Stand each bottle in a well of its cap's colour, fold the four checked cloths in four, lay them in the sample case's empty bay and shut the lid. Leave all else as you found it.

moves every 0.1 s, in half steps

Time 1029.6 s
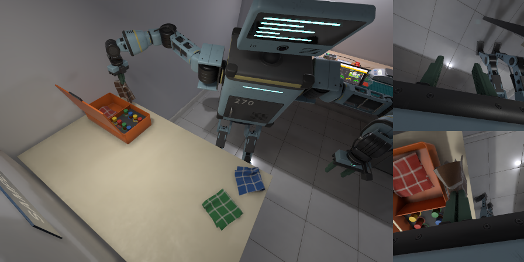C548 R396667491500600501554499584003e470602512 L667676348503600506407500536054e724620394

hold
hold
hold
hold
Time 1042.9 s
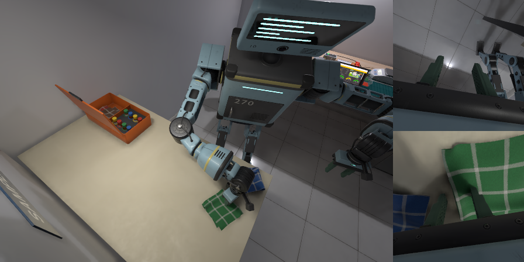C548 R553709327500600501420500440045e494645376 L667676348503600506407500536054e724620394

R500512500
R500510500
hold
hold
hold
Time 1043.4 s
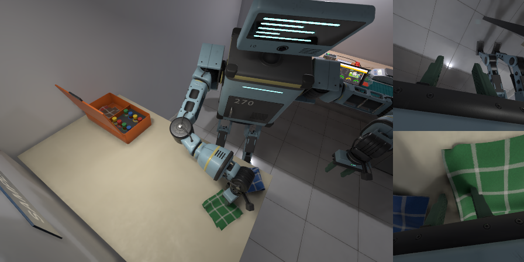C548 R553709327499600500420500440045e494646376 L667676348503600506407500536054e724620394

R501506503501498498496
hold
R500506500503500499496
hold
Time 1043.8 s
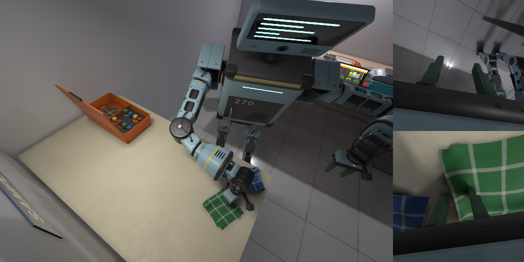C548 R553709327499600500420500440037e494646376 L667676348503600506407500536054e724620394

R501506503501500498496
hold
R501508503501500498496
R501508503503500499500
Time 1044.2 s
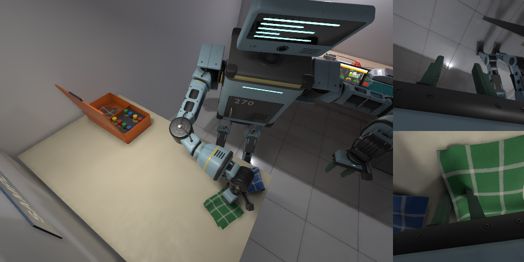C548 R553709327500600500420500440029e494646376 L667676348503600506407500536054e724620394

R501508503503500499495
R501506503
R501506503503500499497
R501508503
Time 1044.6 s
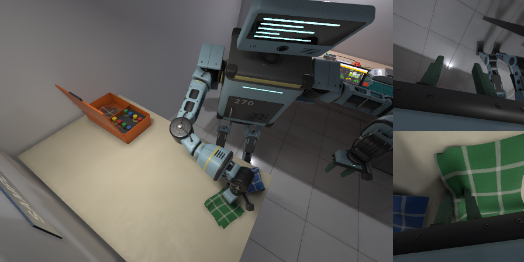C548 R553709327500600500420500440022e494646376 L667676348503600506407500536054e724620394

R501508503501500498495
hold
R501506503503500499496
hold
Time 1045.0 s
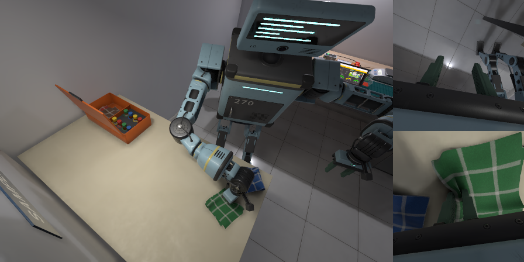C548 R553709327500600501420500440014e494646376 L667676348503600506407500536054e724620394

R501508503500500500493
R501508503500500500493
R501508503503500499495
R501508503503500499495
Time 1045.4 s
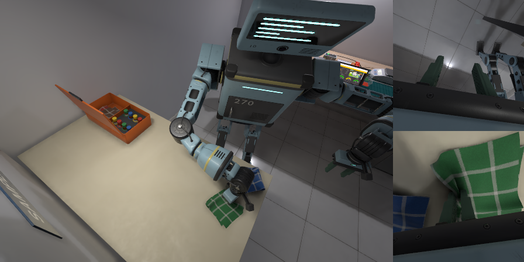C548 R553709327500600500420500440008e494646376 L667676348503600506407500536054e724620394

R501508503502500501495
hold
hold
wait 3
R499496502501500498500
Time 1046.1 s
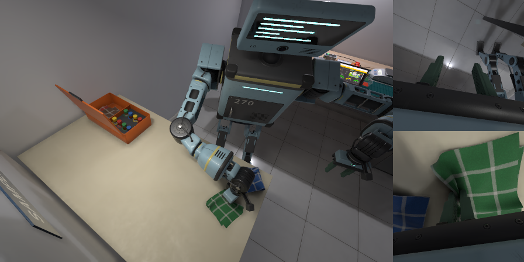C548 R553709327500600500420500440008e495646376 L667676348503600506407500536054e724620394

R499484502
R498468499
R495456497
R493450496
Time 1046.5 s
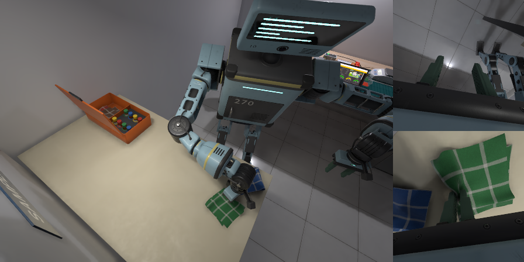C548 R552703327500600500420500440008e493643376 L667676348503600506407500536054e724620394

R495448497
R492446498500502500500
R489448498500506500500
R487448499500506500500
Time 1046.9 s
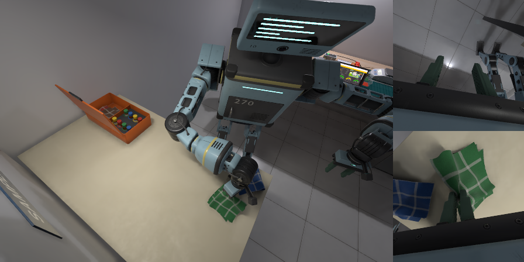C548 R551691326500600500419501442008e491638375 L667676348503600506407500536054e724620394

R483450502500506500500e484470500
R480450502501508498500
R478452506500508500500
R474458513502512501500
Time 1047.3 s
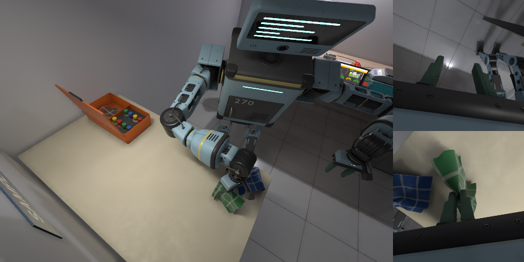C548 R546679327501600500415501447008e486633375 L667676348503600506407500536054e724620394

R469460517502514501500
R466466519500514500500
R462470522500514500500
R461474523500514500500
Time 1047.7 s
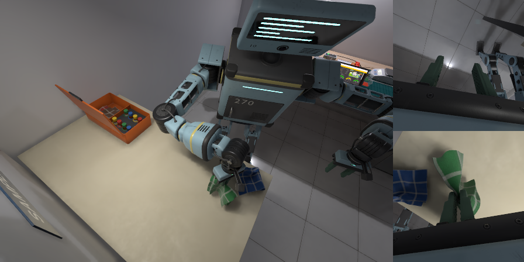C548 R538672332501600500410501457008e479630379 L667676348503600506407500536054e724620394

R462480524500512500500
R466484522500510500500
R471488518502508501500
R479492513502506501500
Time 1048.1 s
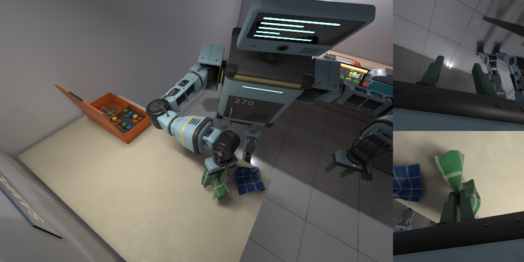C548 R531668336500600500407500463008e472629383 L667676348503600506407500536054e724620394

R485496510
hold
R497500501
hold
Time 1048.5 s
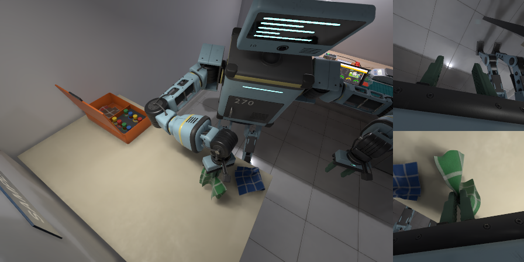C548 R529668337500600501407500464008e471629385 L667676348503600506407500536054e724620394

hold
hold
hold
hold
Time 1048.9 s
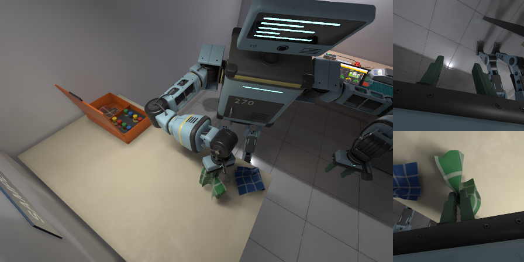C548 R529668337500600501407500464008e471629385 L667676348503600506407500536054e724620394

hold
hold
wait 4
R486496508500506500500
R468494518500512500500e471492522
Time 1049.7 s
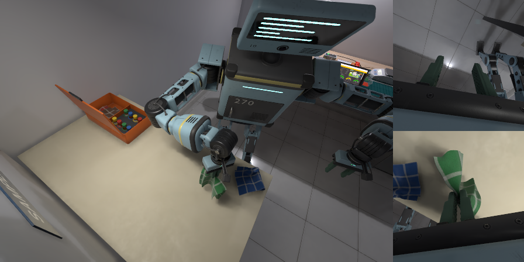C548 R529668337500600501407500464008e470629385 L667676348503600506407500536054e724620394

R449490531501516498500
R436488539501520498500
R426486542500522500500
R425486544502524501500
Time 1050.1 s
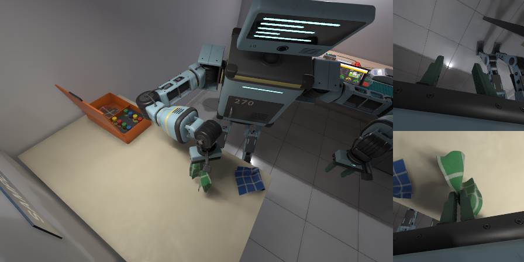C548 R517666344501600500403501477008e459627396 L667676348503600506407500536054e724620394

R427484545502524501500
R426486547502524501500
R426486547500524500500
R426486547500524500500
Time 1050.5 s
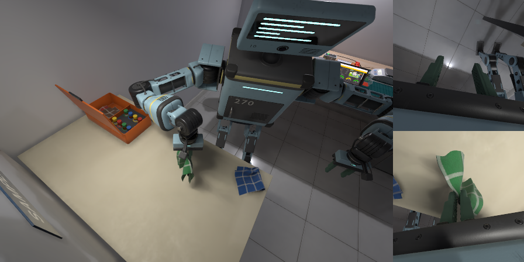C548 R501663354501600501400501495008e449625411 L667676348503600506407500536054e724620394

R426486547502524501500e463478578
R426486547502526501500
R428484548500528500500
R428484551500528500500
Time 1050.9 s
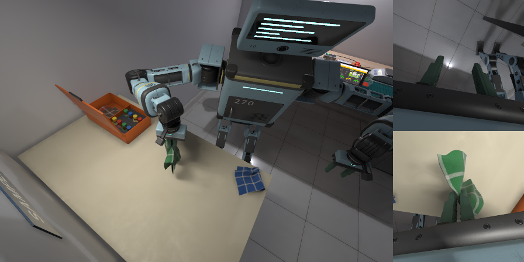C548 R483659366501600500401501517008e442620429 L667676348503600506407500536054e724620394

R429484553502528501500
R431484554502530501500
R433484555500530500500
R435484559500530500500
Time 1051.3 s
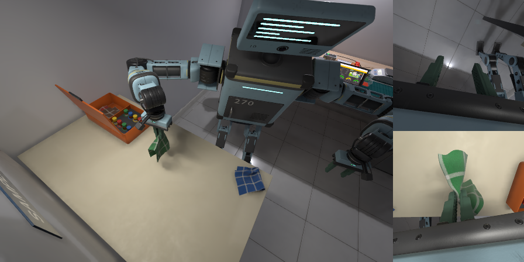C548 R468655378501600500408501538008e439616448 L667676348503600506407500536054e724620394

R437484560502530501500
R438484561502530501500
R440484562500530500500
R441486565500528500500
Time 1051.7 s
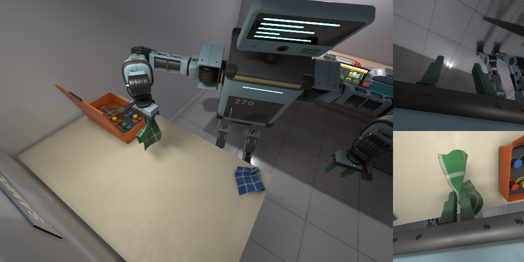C548 R456653389501600501417500556008e441611466 L667676348503600506407500536054e724620394

R439488564502528501500
R441490565502530501500e522488569
R441492565502530501500
R440494567499532502500
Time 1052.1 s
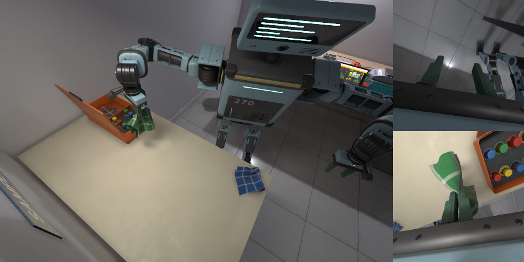C548 R441650405501600501434500575005e446607481 L667676348503600506407500536054e724620394

R444496567500532500500
R447496566502534501490
R449498567502534501500e528492547
R451498568501534503500e529494545
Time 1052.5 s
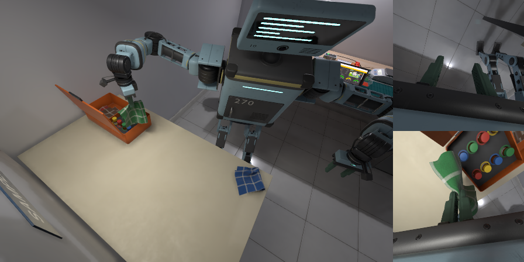C548 R429649420501600501455500589005e452604492 L667676348503600506407500536054e724620394

R452498569501534503500e528496540
R453498572502536501500
R455498573500536500500
R456498574500534500500
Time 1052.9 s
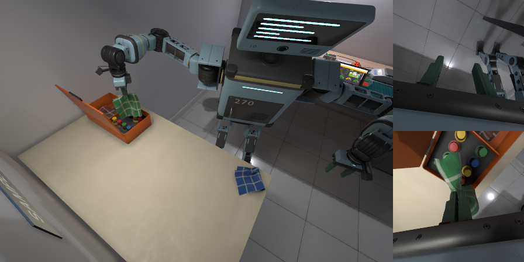C548 R419649435501600501480500598003e459603501 L667676348503600506407500536054e724620394

R458498575502534501500
R459498573502534501500
R461500574502534501500e521504524
R462502577502534501500e520504521
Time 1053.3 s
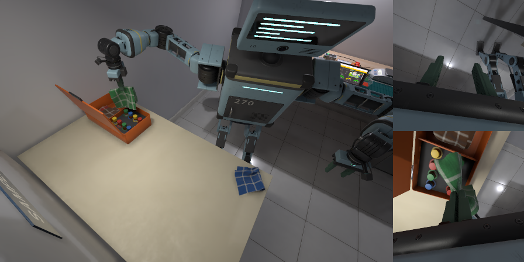C548 R410649452501600501505499600003e463602506 L667676348503600506407500536054e724620394

R464504581499532502500
R467506583500530500500
R469506584502530501500
R470510582502530501500
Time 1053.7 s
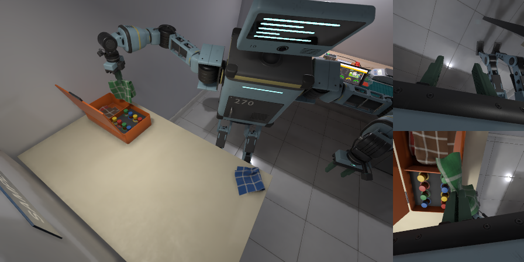C548 R402650470501600501528499596003e467601510 L667676348503600506407500536054e724620394

R470514578502532501500
R474522573502532501500
R475536562501526503500
R477550551501516503500
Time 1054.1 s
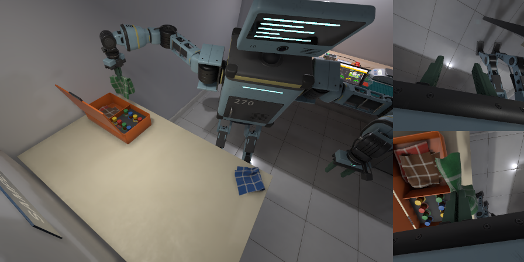C548 R397655486501600501549499587003e469603511 L667676348503600506407500536054e724620394

R483556537500510500500
R489552523500506500500e497526501
R494540515500504500500e497524501
R495528509
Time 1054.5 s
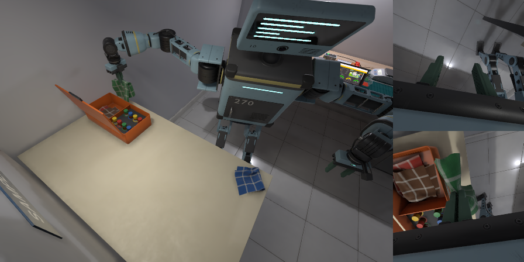C548 R394665491501600500553499585003e468608511 L667676348503600506407500536054e724620394

R498514503500502500500
R500504500
hold
hold
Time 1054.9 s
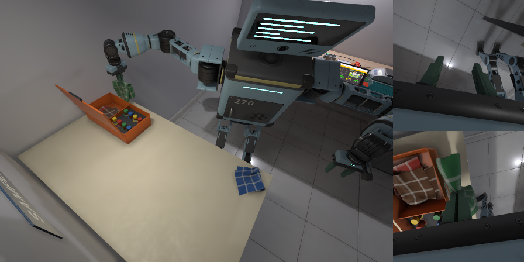C548 R393668492501600500554499584003e468609511 L667676348503600506407500536054e724620394

hold
hold
R500500500
hold
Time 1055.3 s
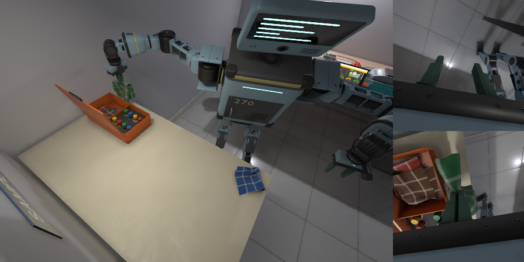C548 R393668492501600500554499584003e468609511 L667676348503600506407500536054e724620394

hold
hold
hold
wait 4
R497504494503500499500
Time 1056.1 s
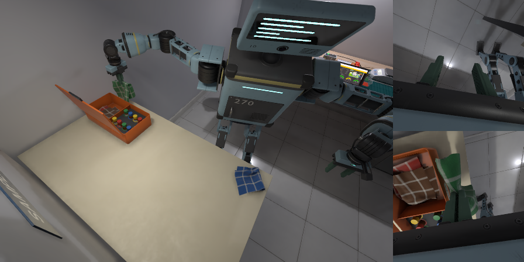C548 R393668492501600500554499584003e468609511 L667676348503600506407500536054e724620394

R491508488
R486512480504500498500
R482514475504502498500
R481516470506502497500
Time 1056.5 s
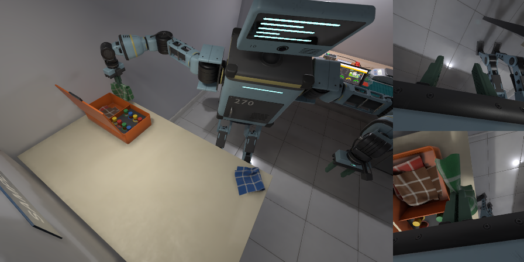C548 R391670488502600503554496584003e464609507 L667676348503600506407500536054e724620394

R481516470506500497500
R481516470506500497500
R481516470505500499500
R479516469505500499500
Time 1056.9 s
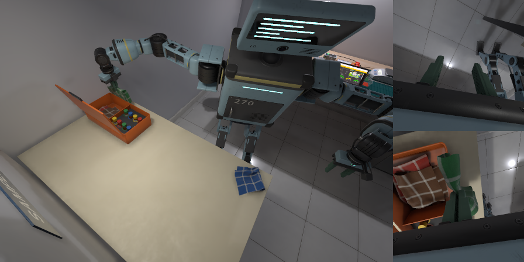C548 R386674481505600507554491584003e457610500 L667676348503600506407500536054e724620394

R479516469504500498500
R480516467
R480516467
R477516468
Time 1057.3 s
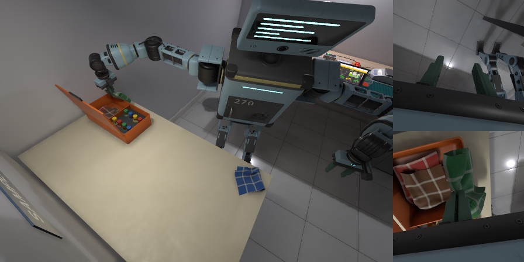C548 R382678474506599509554489583003e452612492 L667676348503600506407500536054e724620394

R478516466
R478516466
R478516466
R478516466
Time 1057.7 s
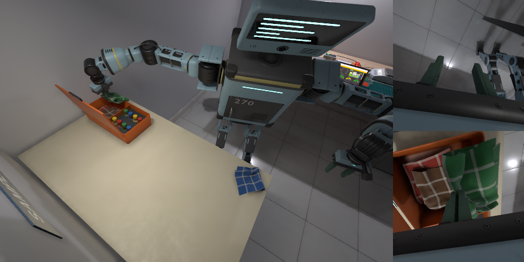C548 R377681467506599509554489584003e447614484 L667676348503600506407500536054e724620394

R480516467499500502500
R478516466495500504500
R478518466494500506500
R478518466492500505500
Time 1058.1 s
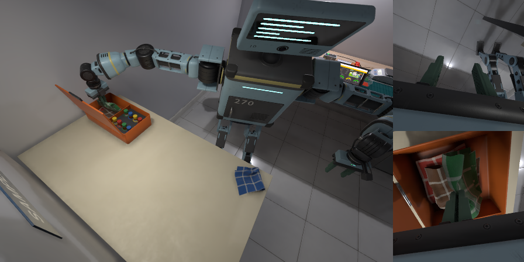C548 R372685460504600506554493584003e444616476 L667676348503600506407500536054e724620394

R478520466492500505500
R481524470491500507500
R484528476489500507500
R489528484490500506500
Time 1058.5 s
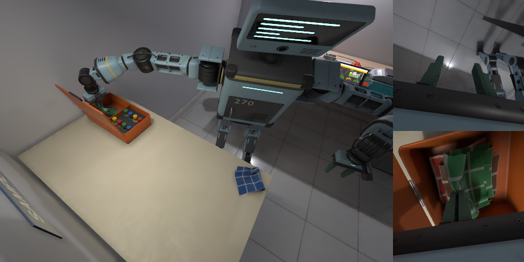C548 R369689454500600501554499584003e442617470 L667676348503600506407500536054e724620394

R493526489492500505500
R495520492
R496512495496500502500
R498506496
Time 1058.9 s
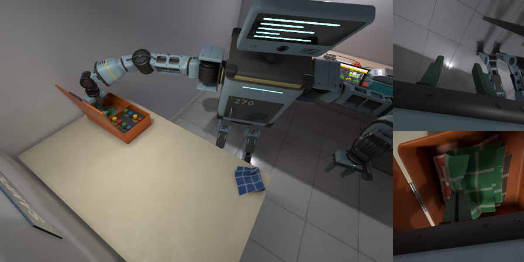C548 R367694451497600495554506584003e441618468 L667676348503600506407500536054e724620394

hold
hold
hold
R500500500500500500523
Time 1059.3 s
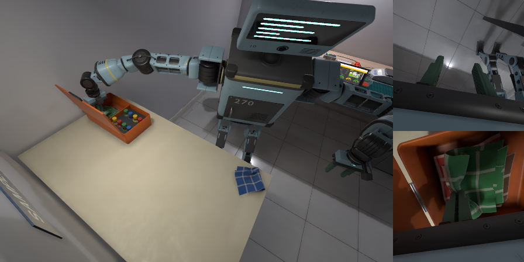C548 R367695451497600495554506584005e442618468 L667676348503600506407500536054e724620394

hold
hold
hold
R502502497497502501500
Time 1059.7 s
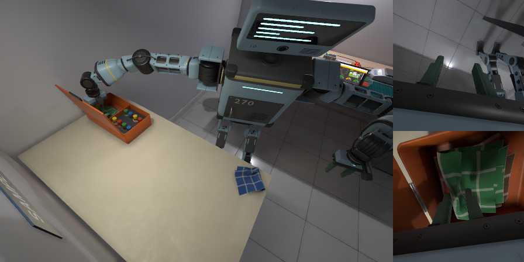C548 R367695451497600495554506584026e442618468 L667676348503600506407500536054e724620394

R506502490492504505500
R512494484488506509500
R515484483485506510500
R514470485489504507500e520498553
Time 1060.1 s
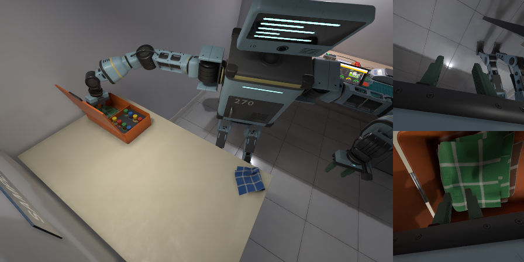C548 R369692448490599486557517581026e444617478 L667676348503600506407500536054e724620394

R512454491
R514446496501498498506
R519446499505494496500
R523448500505490496505
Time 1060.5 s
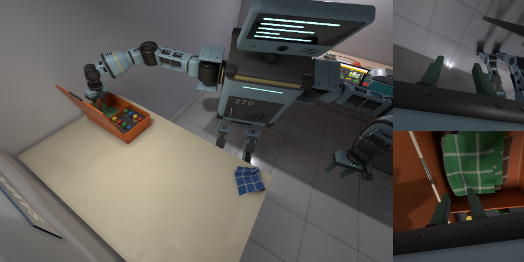C548 R372682447491599487555516582032e447615484 L667676348503600506407500536054e724620394

R530450501506488494500
R537452501508488495505
R540456498508488495500
R542460495506486497503
